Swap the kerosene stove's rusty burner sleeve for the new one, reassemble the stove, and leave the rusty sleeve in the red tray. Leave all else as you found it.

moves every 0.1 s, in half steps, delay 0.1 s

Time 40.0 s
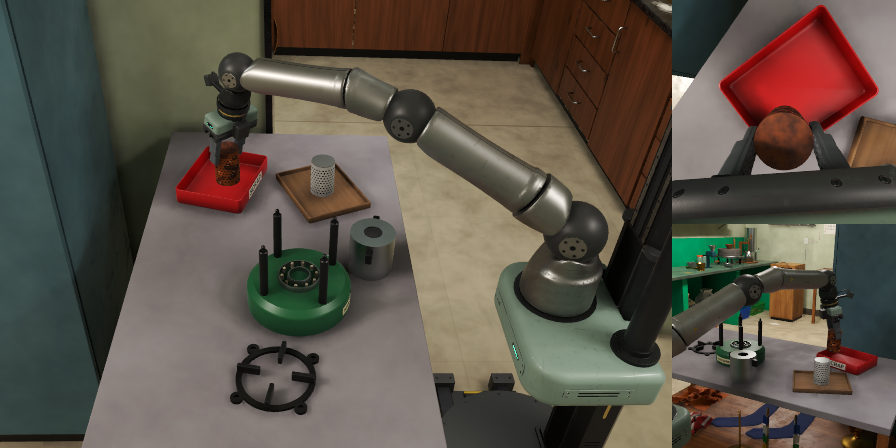C537 R448708580483597517570500571054e542653536

hold
hold
R498516499
R497532497
R498546499
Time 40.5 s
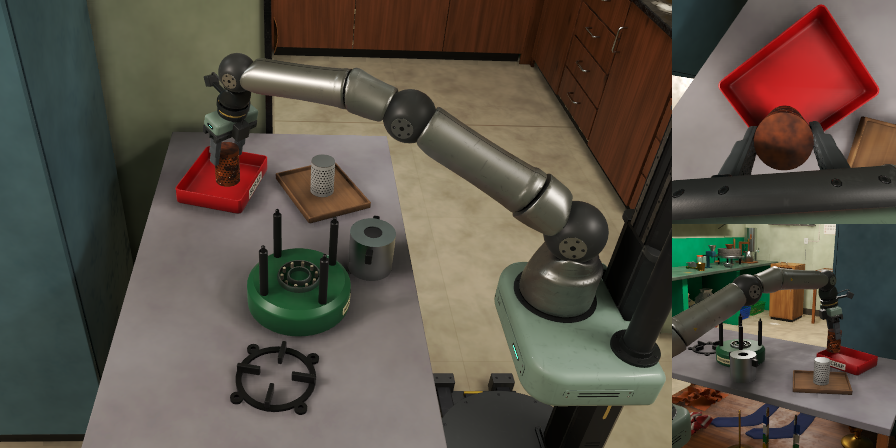C537 R447710580483597517570500571054e541654535

R500550500
R500540500
R500526500
R500512500
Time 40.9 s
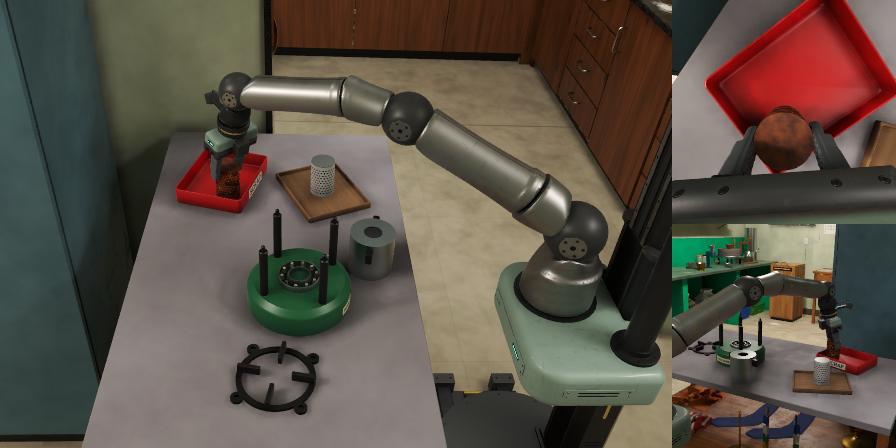C537 R447719580483597517570500571054e541654535

hold
hold
R500502500500498500526
hold
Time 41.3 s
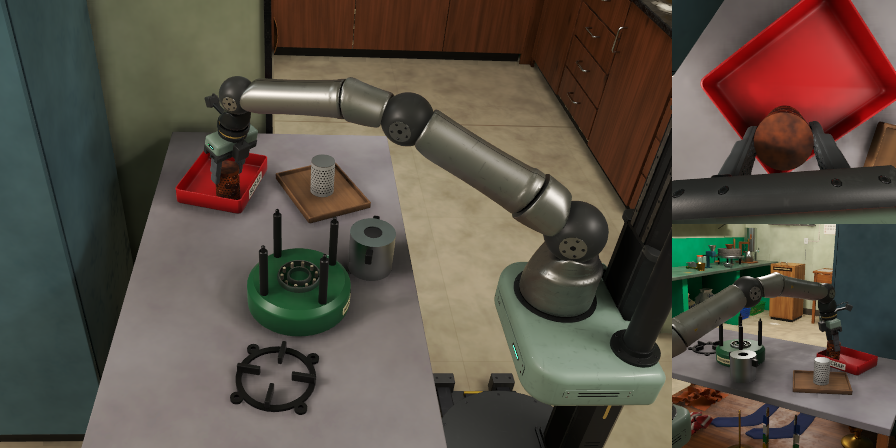C537 R447720580483597517570500571060e541654535

hold
hold
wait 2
R501482498
R506464499
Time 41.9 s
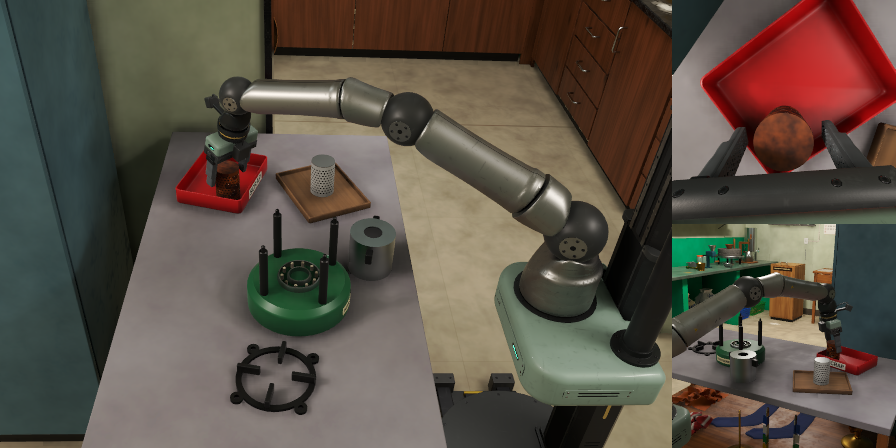C537 R447720580483597517570500572080e541654535

R527448504500504500500
R552444512497506497500
R577452517493514496500
R594470518489522494500
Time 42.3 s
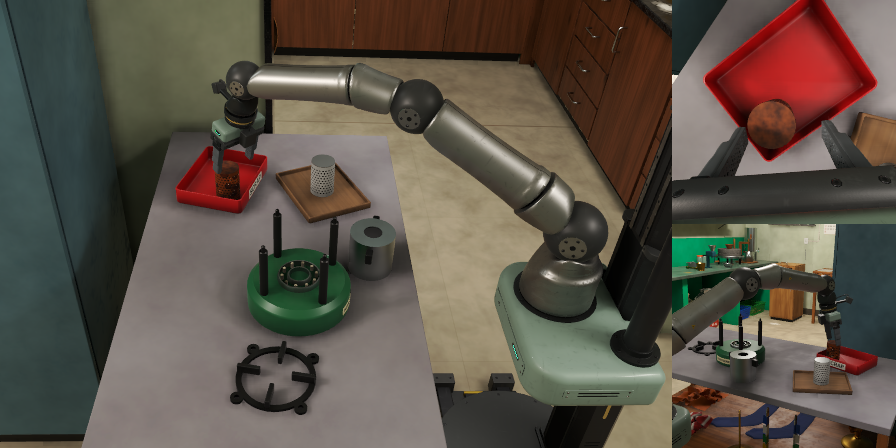C537 R458708582485598515574501567080e549641535

R603484517489524494500
R603494517488526493500
R603502517489526491500
R603508520489526491500
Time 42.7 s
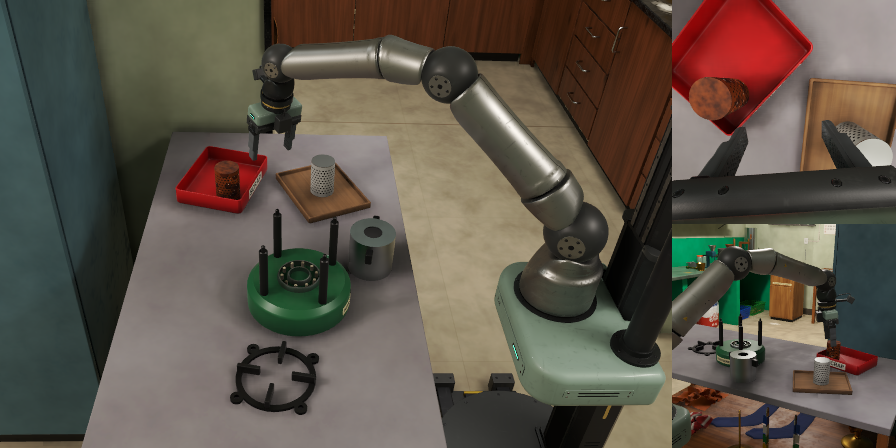C537 R481706586492599510586502552080e561627535

R598510516488526493500
R588512515488524493500
R568512512491520492500
R545510508492516494500
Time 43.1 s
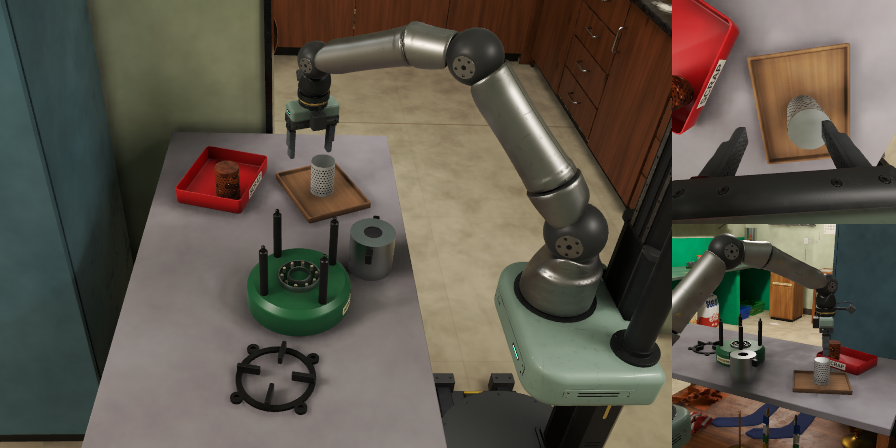C537 R500709589498600502594501535080e569621536

R522504502495510496500
hold
hold
R500500500
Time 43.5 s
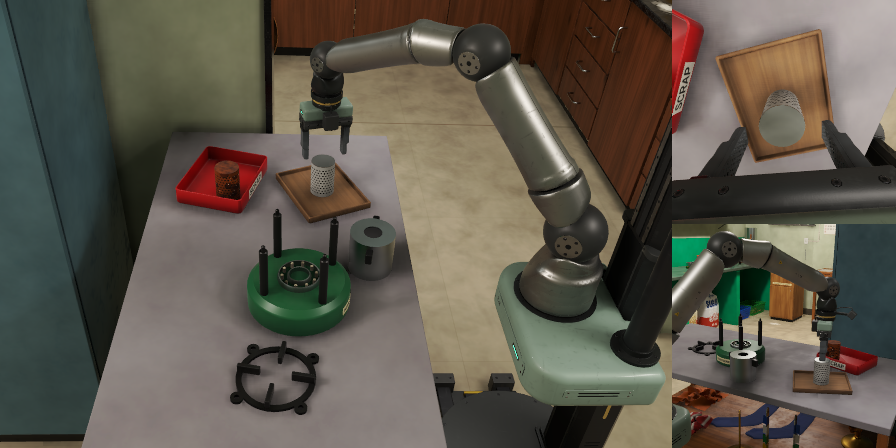C537 R503710589500600500595500531080e570621536

R500502500
R498512499
R497524495
R497536495
R498542499
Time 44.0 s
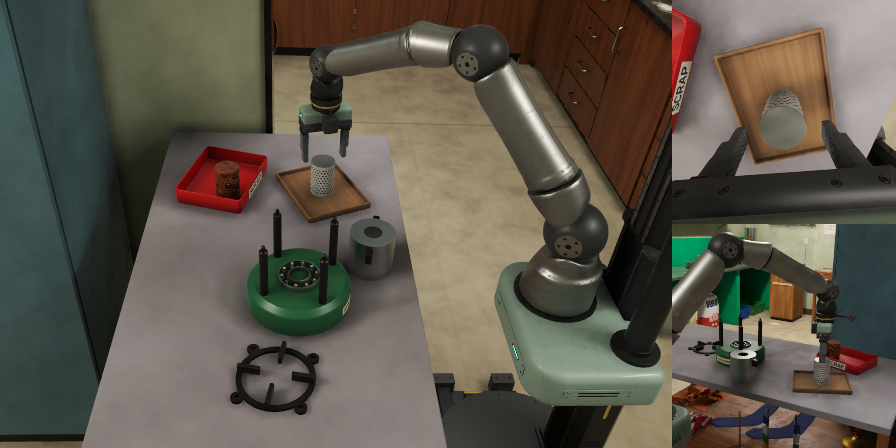C537 R503713589500600500595500531080e568622537

R500536500
R500522500
R500510500
hold
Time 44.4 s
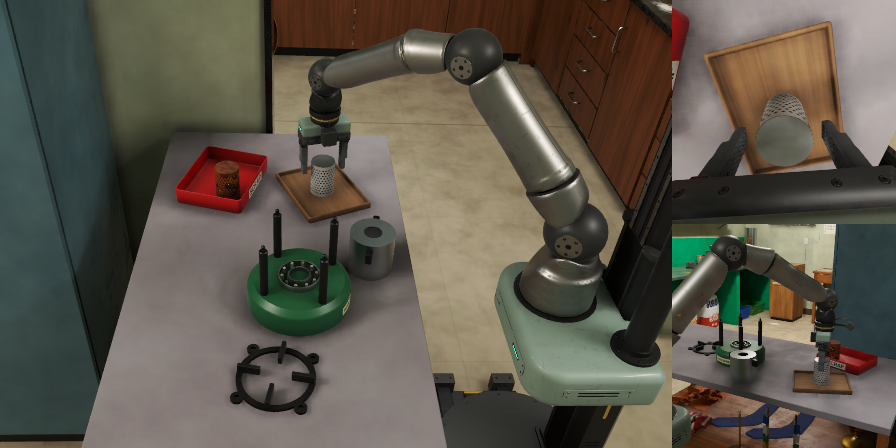C537 R503720589500600500595500531080e567623537

hold
R500500500500500500461
hold
hold
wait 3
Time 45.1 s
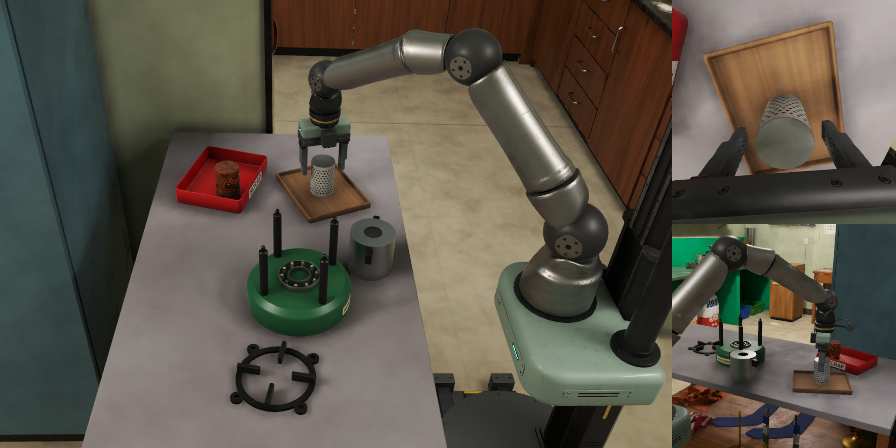C537 R502720589500600500595500531054e567623537

hold
hold
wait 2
R501482498
R501460496
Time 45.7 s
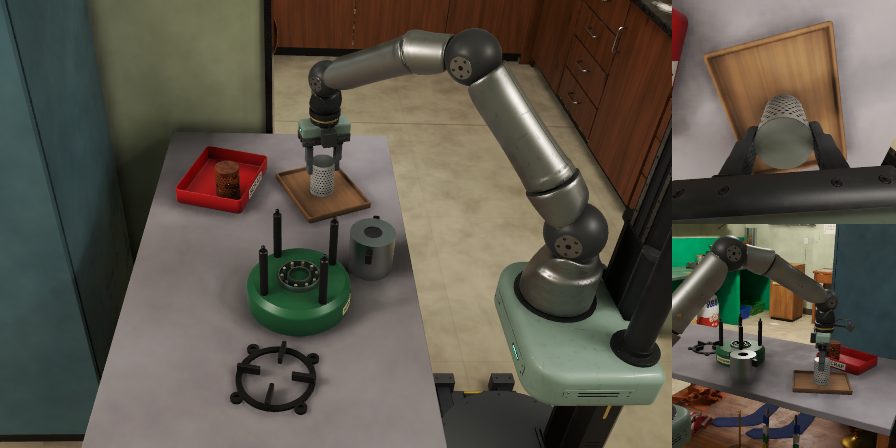C537 R503719588500600500595500531054e567623537

R498434480
R495418462500502500500
R493412448500506500500
R493414440500510500500
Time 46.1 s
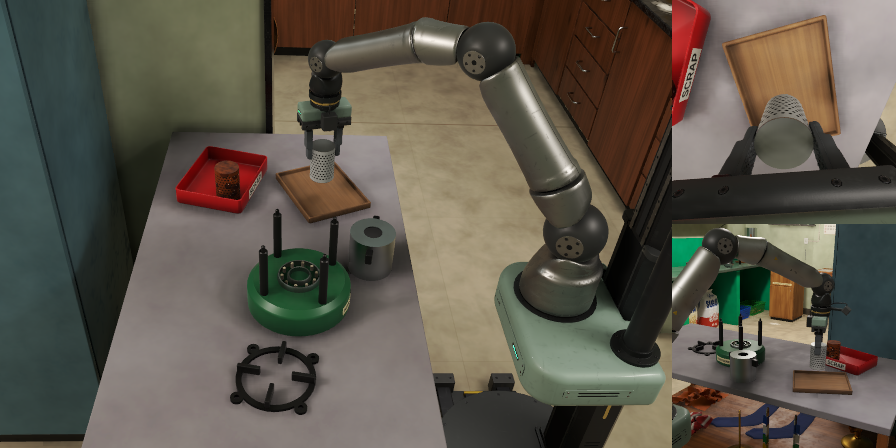C537 R502702581500600500596500529054e572617531

R493420430500512500500
R492426421498514499500
R490432417498514499500
R490438414500514500500
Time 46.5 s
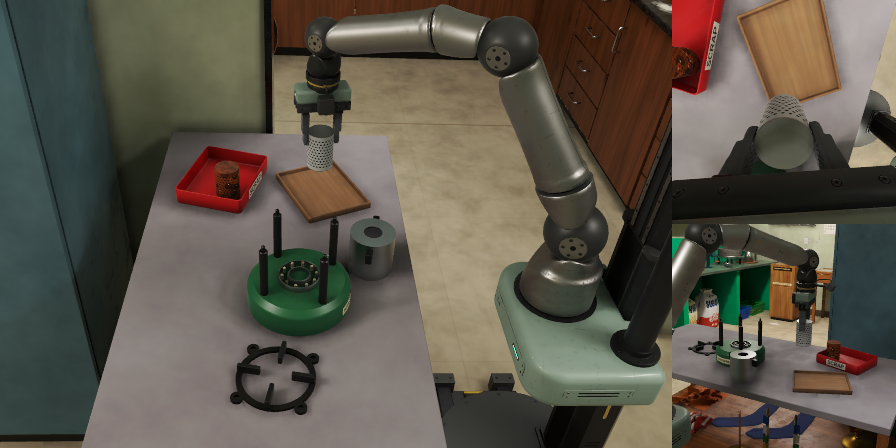C537 R500685564500600500598500519054e578611521

R491444407500514500500
R489452403500516500500
R489460400500516500500
R488468397498514499500
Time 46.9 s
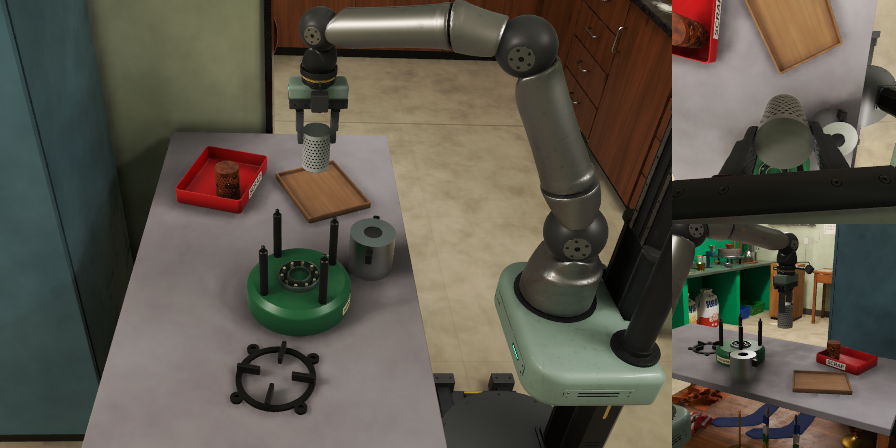C537 R498674543500600501600500507054e583607513

R488478395498514499500
R488486395500514500500
R488494395499514502500
R488500395499514502500
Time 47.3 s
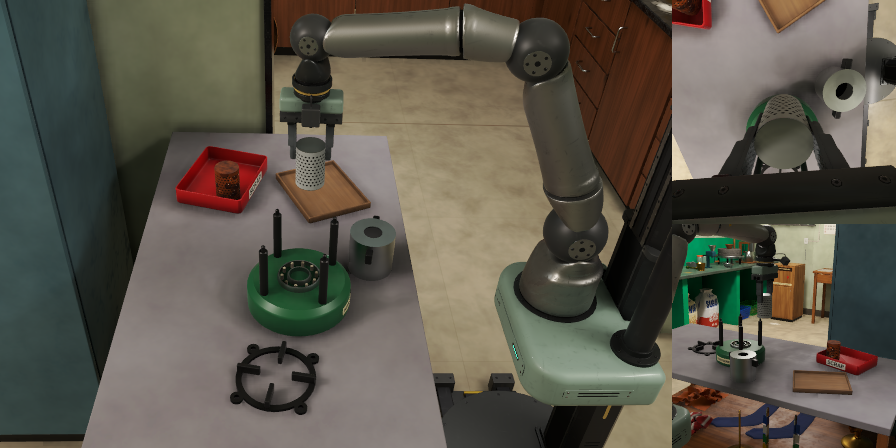C537 R495671516500600500600500495054e585606507

R488508397500514500500
R489514406500514500500
R491514428500512500500
R494510451500508500500
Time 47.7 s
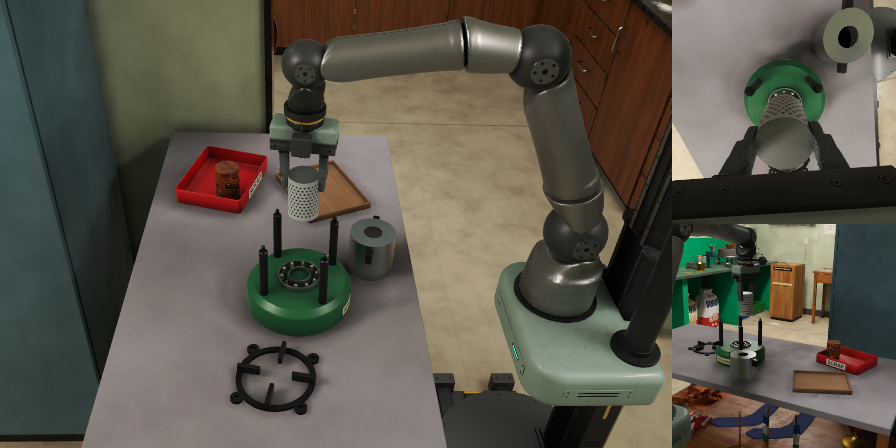C537 R493673499500600501599500486054e583607501

R497504475
hold
hold
hold
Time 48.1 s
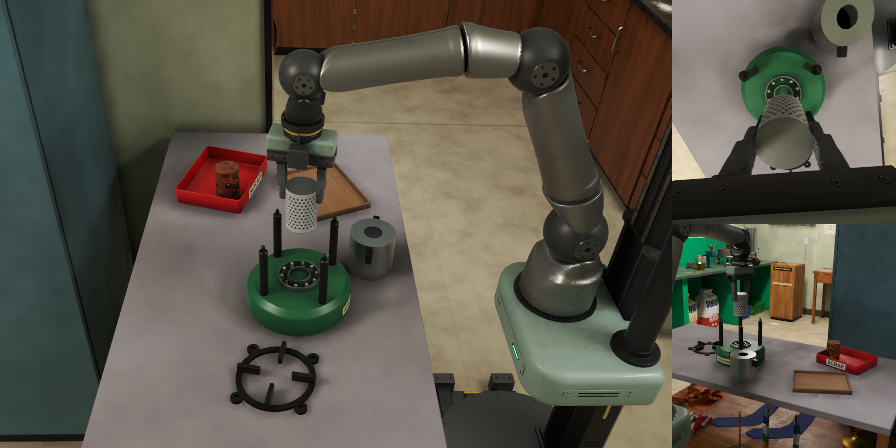C537 R493674496500600500599500484054e583607500

R500518500
R498540499
R498564499
R500584500
